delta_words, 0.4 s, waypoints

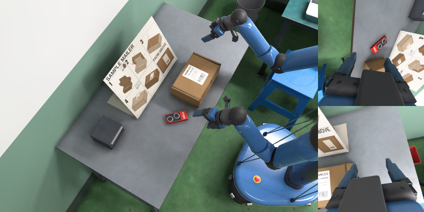R 220 1234 1011, -49 82 28, 50 1 86, 85. L 162 1262 533, -51 82 28, -72 -58 39, 84. Base. Camera 2180, -3 90 43, 100 3 0

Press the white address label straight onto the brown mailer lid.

done
